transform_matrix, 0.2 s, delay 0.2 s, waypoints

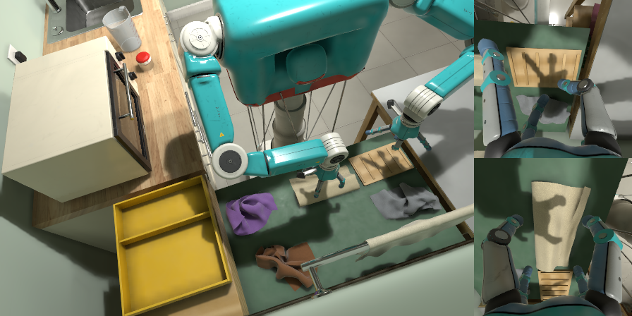R 338 -3 845, 0 0 -100, -76 65 0, 113, tips 0 -64 123, 63 0 124, 0 62 123, -63 0 124. L 297 269 879, 0 1 -100, -77 63 0, 24, tips 0 19 123, 93 0 112, 0 -19 123, -96 0 109. Base. Camera 670 -264 1773, -48 0 -88, 25 96 -14
right matrix: -0.650 -0.760 0.000 0.338 -0.760 0.650 0.003 -0.003 -0.002 0.002 -1.000 0.845; gripper: 0.113; thumb: 0.000 -0.064 0.123; index: 0.063 0.000 0.124; middle: 0.000 0.062 0.123; ring: -0.063 0.000 0.124
left matrix: -0.633 -0.774 0.004 0.297 -0.774 0.633 0.008 0.269 -0.009 0.001 -1.000 0.879; gripper: 0.024; thumb: 0.000 0.019 0.123; index: 0.093 0.000 0.112; middle: 0.000 -0.019 0.123; ring: -0.096 0.000 0.109
base: 0.000 0.000 0.000

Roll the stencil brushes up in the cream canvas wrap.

right matrix: -0.682 -0.731 -0.001 0.346 -0.731 0.682 0.003 0.010 -0.002 0.002 -1.000 0.820; gripper: 0.105; thumb: 0.000 -0.063 0.123; index: 0.062 0.000 0.124; middle: 0.000 0.063 0.123; ring: -0.062 0.000 0.123
left matrix: -0.629 -0.777 0.004 0.297 -0.777 0.629 0.011 0.269 -0.011 0.004 -1.000 0.880; gripper: 0.025; thumb: 0.000 0.020 0.123; index: 0.096 0.000 0.108
base: 0.001 0.000 0.000
